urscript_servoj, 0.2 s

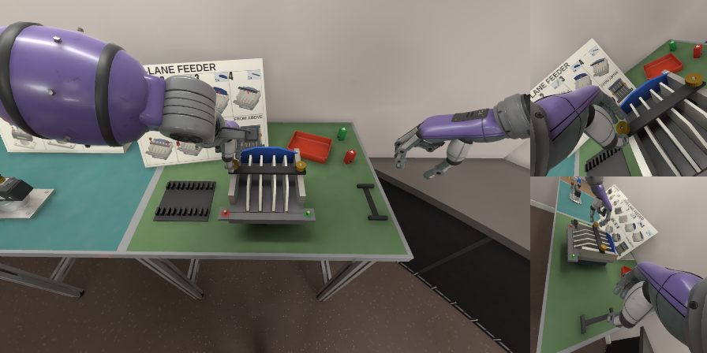R joints 142 85 -119 112 108 -55 -28, 442 -312 197, 0 0 -100, 66 75 0, 35, tips 15 21 125, 24 72 125, 6 72 125, -10 40 66. L joints 131 38 -115 121 54 -66 91, 498 78 158, 0 -1 -100, -100 7 0, 28, tips 15 -25 125, 24 -68 126, 6 -69 125, -10 -40 66. Torso joints 443. Base. Head 0 50. Camera 158 0 503, 64 0 -76, 0 -100 0
servoj([2.4843, 1.4852, -2.0719, 1.9516, 1.8933, -0.9521, -0.4966]) # right
rq_move(161) # right
set_thumb([0.015, 0.021, 0.125]) # right
set_index([0.024, 0.072, 0.125]) # right
set_middle([0.006, 0.072, 0.125]) # right
set_ring([-0.010, 0.040, 0.066]) # right
servoj([2.2791, 0.6566, -2.0143, 2.1031, 0.9413, -1.1464, 1.5904]) # left
rq_move(180) # left
set_thumb([0.015, -0.025, 0.125]) # left
set_index([0.024, -0.068, 0.126]) # left
set_middle([0.006, -0.069, 0.125]) # left
set_ring([-0.010, -0.040, 0.066]) # left
set_torso([0.443])
set_base([0.000, 0.000, 0.0000])
set_head([-0.0013, 0.8703])

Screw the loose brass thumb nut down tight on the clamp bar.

servoj([2.4798, 1.4837, -2.0751, 1.9500, 1.8938, -0.9474, -0.4988]) # right
rq_move(159) # right
set_thumb([0.015, 0.021, 0.124]) # right
servoj([2.2227, 0.5046, -1.9574, 2.0290, 1.0154, -1.4756, 2.0062]) # left
rq_move(183) # left
set_thumb([0.015, -0.027, 0.125]) # left
set_index([0.024, -0.066, 0.126]) # left
set_middle([0.006, -0.067, 0.125]) # left
set_ring([-0.010, -0.041, 0.065]) # left
set_torso([0.445])
